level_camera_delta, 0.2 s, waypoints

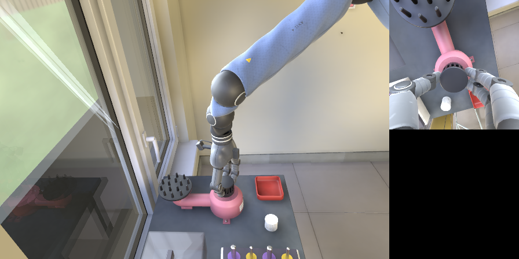R 30 622 625, 0 100 0, 47 0 88, 48, tips 0 -38 176, 15 33 178, -15 32 178. Base. Camera 1510, -6 54 84, 99 11 0

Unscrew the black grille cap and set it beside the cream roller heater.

R500498499499451501485t500531490i500474492m500474492 B500500500
